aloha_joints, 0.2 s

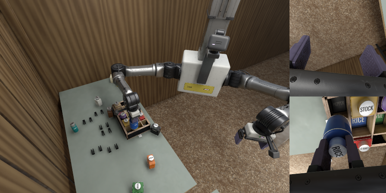R joints 94 75 -89 115 93 -94 -91, 433 -403 178, 1 0 -100, -75 -66 -1, 30. L joints 115 36 -97 88 110 -98 53, 552 192 334, 0 0 -100, 0 -100 0, 94. Torso joints 239. Camera 1001 -194 961, -70 -16 -70, -23 97 0
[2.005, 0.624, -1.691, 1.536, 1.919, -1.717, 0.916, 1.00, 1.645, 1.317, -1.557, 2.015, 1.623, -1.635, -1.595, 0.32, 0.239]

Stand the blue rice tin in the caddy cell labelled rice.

[2.005, 0.624, -1.692, 1.535, 1.918, -1.718, 0.916, 1.00, 1.633, 1.451, -1.538, 2.145, 1.632, -1.643, -1.599, 0.00, 0.239]
